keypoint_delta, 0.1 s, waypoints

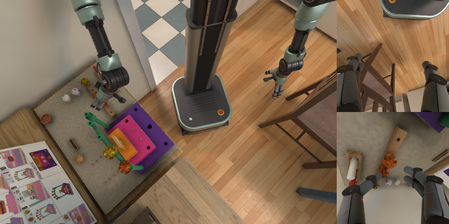R -351 720 293, -58 81 1, -30 -20 -93, 48, tips 0 -33 146, 12 32 147, -12 32 147. L 523 967 459, 11 99 6, -20 -4 98, 126, tips 0 75 145, 12 -74 147, -12 -74 147. Base. Camera 1592, -6 95 30, 100 7 0

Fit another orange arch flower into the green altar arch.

R501537500499500503498498494t500500500i500499500m500499500 L500500500499501500500500500 B499500500
